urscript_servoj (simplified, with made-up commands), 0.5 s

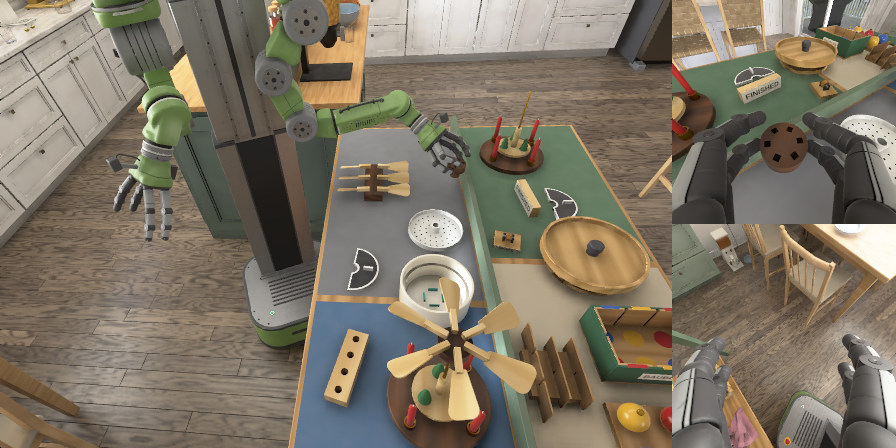R joints -8 -65 95 95 96 132 -86, 391 -300 276, 31 -53 -79, -86 -50 0, 126, tips 18 -74 147, 18 74 147, -18 74 147, -18 -74 147. L joints 80 -39 45 92 66 -69 52, 306 571 118, 72 48 -50, 56 -83 0, 40, tips 18 28 147, 18 -28 147, -18 -33 148, -18 33 147. Torso joints 805. Base. Camera 1105 -25 839, -68 16 -71, 31 95 -8
right: servoj([-0.1354, -1.1371, 1.6512, 1.6555, 1.6734, 2.2970, -1.4988])
right: rq_move(0)
right: set_thumb([0.018, -0.074, 0.147])
right: set_index([0.018, 0.074, 0.147])
right: set_middle([-0.018, 0.074, 0.147])
right: set_ring([-0.018, -0.074, 0.147])
left: servoj([1.3986, -0.6742, 0.7843, 1.6005, 1.1588, -1.1986, 0.9003])
left: rq_move(175)
left: set_thumb([0.018, 0.028, 0.147])
left: set_index([0.018, -0.028, 0.147])
left: set_middle([-0.018, -0.033, 0.148])
left: set_ring([-0.018, 0.033, 0.147])
set_torso([0.805])
set_base([0.000, 0.000, 0.0000])

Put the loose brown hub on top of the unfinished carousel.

right: servoj([-0.1341, -1.1372, 1.6503, 1.6566, 1.6751, 2.2963, -1.4993])
left: servoj([1.4775, -0.5048, 0.9639, 1.4987, 1.1612, -1.4293, 1.1636])
left: rq_move(173)
left: set_thumb([0.018, 0.028, 0.146])
left: set_middle([-0.018, -0.010, 0.141])
left: set_ring([-0.018, 0.009, 0.141])
